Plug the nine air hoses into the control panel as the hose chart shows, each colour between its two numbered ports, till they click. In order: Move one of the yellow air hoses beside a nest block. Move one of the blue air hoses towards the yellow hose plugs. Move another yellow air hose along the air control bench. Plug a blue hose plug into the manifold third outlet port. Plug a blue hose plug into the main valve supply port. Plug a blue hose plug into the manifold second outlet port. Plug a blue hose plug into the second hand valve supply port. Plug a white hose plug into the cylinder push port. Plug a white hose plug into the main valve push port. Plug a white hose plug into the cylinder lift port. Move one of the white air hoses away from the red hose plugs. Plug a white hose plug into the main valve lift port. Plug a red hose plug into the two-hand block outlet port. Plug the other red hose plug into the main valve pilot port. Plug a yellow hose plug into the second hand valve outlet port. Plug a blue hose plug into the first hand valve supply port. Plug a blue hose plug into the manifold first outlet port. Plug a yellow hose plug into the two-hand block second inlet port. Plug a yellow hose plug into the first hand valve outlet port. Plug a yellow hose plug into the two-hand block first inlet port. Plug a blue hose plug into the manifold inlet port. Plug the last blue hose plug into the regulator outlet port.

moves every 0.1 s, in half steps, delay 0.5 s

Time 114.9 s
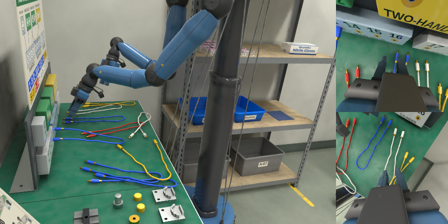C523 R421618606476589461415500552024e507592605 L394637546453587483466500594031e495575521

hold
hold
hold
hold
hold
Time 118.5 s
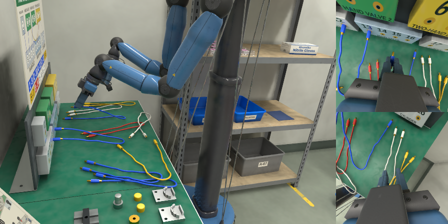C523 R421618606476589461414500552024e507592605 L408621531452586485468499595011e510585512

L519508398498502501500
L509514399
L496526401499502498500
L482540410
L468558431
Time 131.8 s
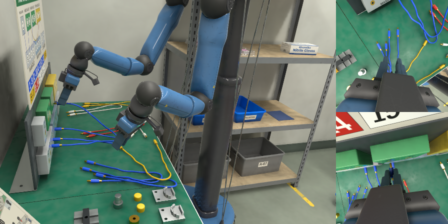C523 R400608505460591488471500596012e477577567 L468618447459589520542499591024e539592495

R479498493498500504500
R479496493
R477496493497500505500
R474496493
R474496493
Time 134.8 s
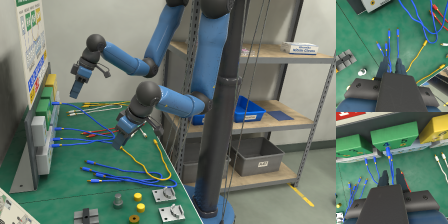C523 R413601511460591488470500595024e483581571 L468618447459589520542499591024e539592495

R458548585505490493500
R460548585503490498503
R460546585500492500500
R458546585498492504506
R456548583496492508500
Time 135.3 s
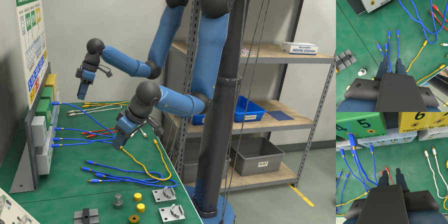C523 R410612534472595488464501593024e487586583 L468618447459589520542499591024e539592495

R458548585496492511503
R458546585494492515500
R461544580494492515500
R465538569494492512500
R475528548496496508500
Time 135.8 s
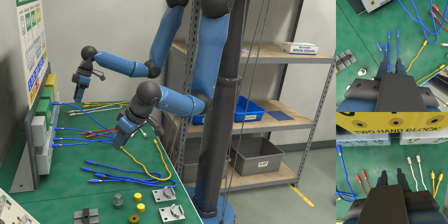C523 R399626557474596486455501590030e486588592 L468618447459589520542499591024e539592495

R487516523
R497506505500500503503
hold
hold
hold
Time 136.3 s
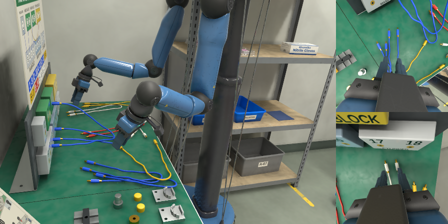C523 R388638578465591479449501586032e488589600 L468618447459589520542499591024e539592495

hold
hold
hold
R496512501500498500489
R491526502502496499500
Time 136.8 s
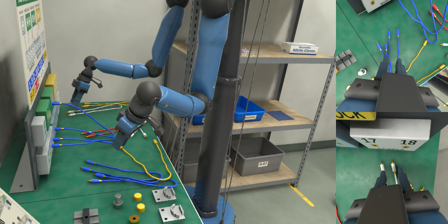C523 R387639580464591478449500586035e488589601 L468618447459589520542499591024e539592495

R489534499502496499500
R489536499500496500500
R490534497
R493524498
R499512498
hold
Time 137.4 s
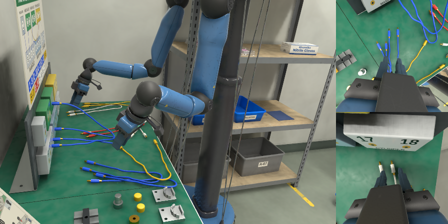C523 R386643580465591478447500585029e487589601 L468618447459589520542499591024e539592495

hold
R500500500500500500476
R500500500
hold
hold
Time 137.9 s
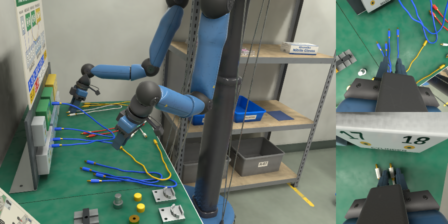C523 R384650579465591477446500584024e484588600 L468618447459589520542499591024e539592495

hold
hold
R500496500
R500482500
R502464503500502500500
R510444513500510500500
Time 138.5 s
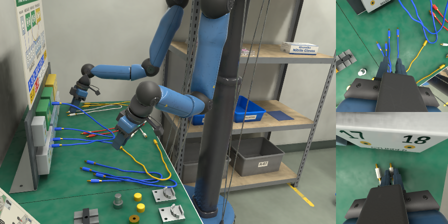C523 R384650579465591477446500584012e484588600 L468618447459589520542499591024e539592495

R519432523500520500500
R525440531500526500500
R519458533500530500500
R492486522500526500500
R461508505500518500500
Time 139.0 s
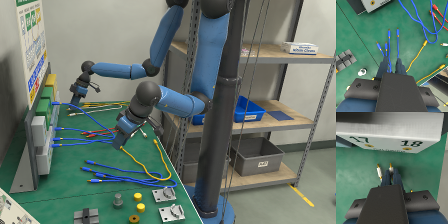C523 R385644580464591478447500585011e485588600 L468618447459589520542499591024e539592495

R447518494500510500500
R449516487
R468508489
R486500496
hold
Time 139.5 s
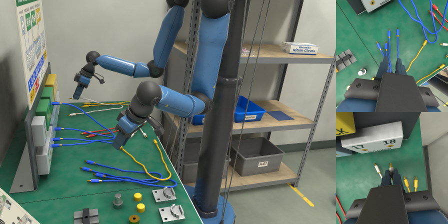C523 R386634586460591487469500595011e490589601 L468618447459589520542499591024e539592495

R500498500
hold
hold
R498500497
R495500497500498500500
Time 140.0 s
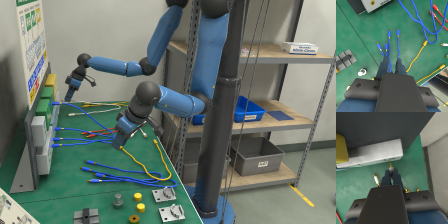C523 R377636584460591488471500596011e480586600 L468618447459589520542499591024e539592495

R493498498
R493498498
R490498497
R488498497
R486500496
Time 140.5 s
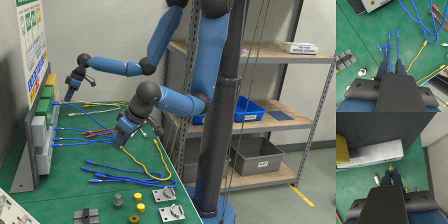C523 R377637584460591488471500596011e480586600 L468618447459589520542499591024e539592495

R485498494
R482498494
R482498494500500503500
R479496493498500504500
R475496491
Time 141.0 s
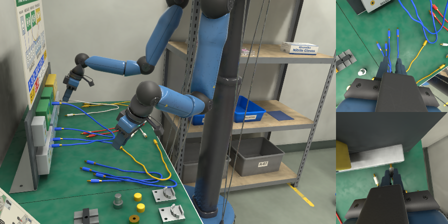C523 R374636584460591488470500596011e477585599 L468618447459589520543499591024e539592495

R473496491498500507500
hold
R488496497
R496496498498500504500
R503496500
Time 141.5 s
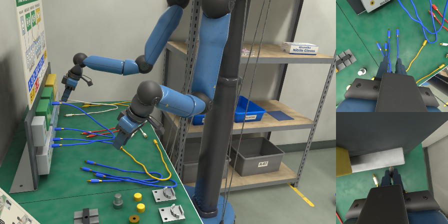C523 R373636583461591488471500596011e475584599 L469618448459589520543499590024e539592495

R507498499
R507498499500498500500
hold
hold
R507498499500500500500
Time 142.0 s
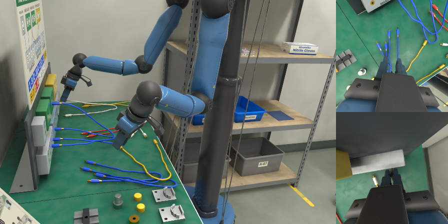C523 R372637583460591488471500596011e475584599 L468618447459589520542499591024e539592495

hold
R507498499500500500513
hold
hold
hold
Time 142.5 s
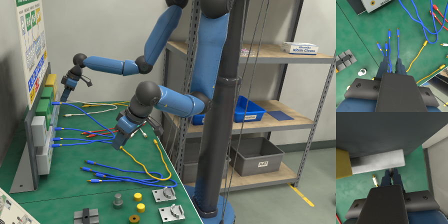C523 R372637583460591488471500596011e475585599 L468618447459589520542499591024e539592495

R504496502
R508482504
R515464506
R527442509
R539426507499498498500
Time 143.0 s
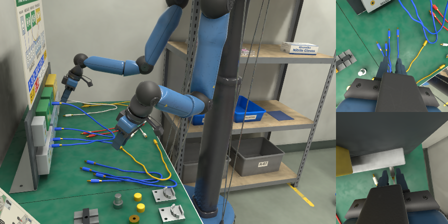C523 R373636583459590488471500596024e476585599 L468618447459589520542499591024e539592495

R547428488499494498500
R549448466502488499505
R543492445502484499500
R535538434500482500510
R522568441500484500500
